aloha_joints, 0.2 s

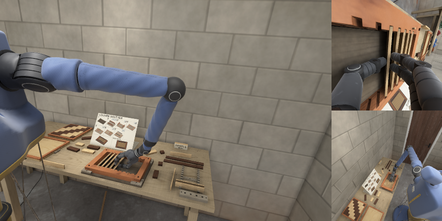R joints 56 91 -120 106 -4 29 31, 370 -518 41, 27 70 -66, 24 61 75, 8, tips 0 -12 175, 15 18 178, -15 18 178. Torso joints 922. Base. Camera -637 -641 790, 94 -18 -29, -16 -98 9
[0.972, 1.591, -2.087, 1.852, -0.062, 0.510, 0.537, 0.05, 0.000, -0.012, 0.175, 0.015, 0.018, 0.178, -0.015, 0.018, 0.178, 0.922, 0.000, 0.000, 0.000]

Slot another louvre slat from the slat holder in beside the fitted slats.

[0.973, 1.591, -2.087, 1.853, -0.061, 0.510, 0.537, 0.05, 0.000, -0.013, 0.175, 0.015, 0.017, 0.178, -0.015, 0.016, 0.178, 0.922, 0.000, 0.000, 0.000]
